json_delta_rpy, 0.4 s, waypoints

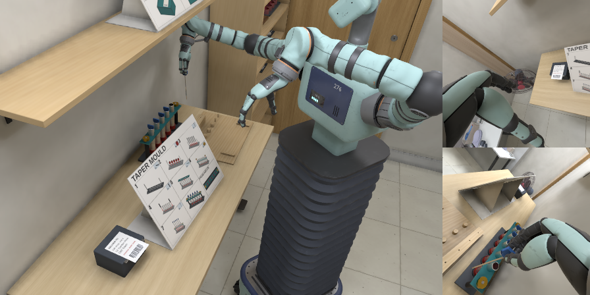R 277 -633 304, 1 -1 -100, 75 66 0, 1, tips 13 33 104, 20 47 105, 6 47 106. L 439 113 551, 0 0 -100, -100 0 0, 81, tips 13 10 103, 18 -89 104, 3 -90 105. Base. Camera 949 743 1067, -43 -67 -61, -86 51 5

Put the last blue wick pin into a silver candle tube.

{"right": {"position": {"x": 61.5, "y": -7.5, "z": -0.6}, "rotation": {"roll": -0.3, "pitch": -2.0, "yaw": -0.8}, "grip": 0.00, "thumb": {"thumb_x": 1.6, "thumb_y": 11.7, "thumb_z": -4.1}, "index": {"index_x": -1.4, "index_y": -5.7, "index_z": -2.1}, "middle": {"middle_x": -0.6, "middle_y": -5.9, "middle_z": -2.6}}, "left": {"position": {"x": 0.8, "y": 0.0, "z": -0.3}, "rotation": {"roll": -0.1, "pitch": 0.0, "yaw": 0.0}}}
